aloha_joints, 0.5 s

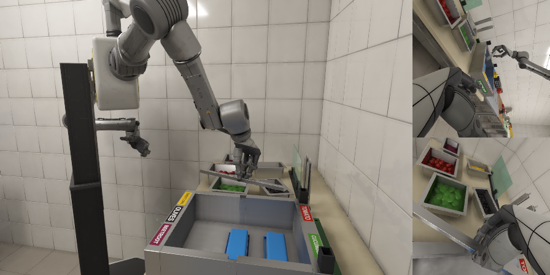R joints 6 106 -59 123 48 -11 32, 378 -525 179, -16 -7 -99, 90 41 -17, 14, tips 16 34 134, 25 64 135, 7 64 134, -11 46 60. L joints -38 28 -33 138 87 -60 32, 99 -17 214, -55 -80 24, -68 59 43, 104, tips 9 10 133, 25 -112 135, 6 -113 135, -11 -113 131. Torso joints 908. Base. Camera -68 -1235 490, 40 89 -21, 91 -41 -1
[-0.664, 0.486, -0.578, 2.400, 1.520, -1.046, 0.567, 1.00, 0.009, 0.010, 0.133, 0.025, -0.112, 0.135, 0.006, -0.113, 0.135, -0.011, -0.113, 0.131, 0.101, 1.848, -1.030, 2.148, 0.839, -0.196, 0.561, 0.13, 0.016, 0.034, 0.134, 0.025, 0.064, 0.135, 0.007, 0.064, 0.134, -0.011, 0.046, 0.060, 0.908, 0.000, 0.000, 0.000]

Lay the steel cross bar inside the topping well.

[-0.665, 0.487, -0.577, 2.400, 1.520, -1.046, 0.567, 1.00, 0.009, 0.010, 0.133, 0.025, -0.112, 0.135, 0.006, -0.113, 0.135, -0.011, -0.113, 0.131, -0.203, 1.927, -0.878, 2.089, 0.206, -0.190, 1.514, 0.00, 0.016, 0.053, 0.127, 0.023, 0.053, 0.131, 0.006, 0.056, 0.130, -0.011, 0.045, 0.061, 0.908, 0.000, 0.000, 0.000]
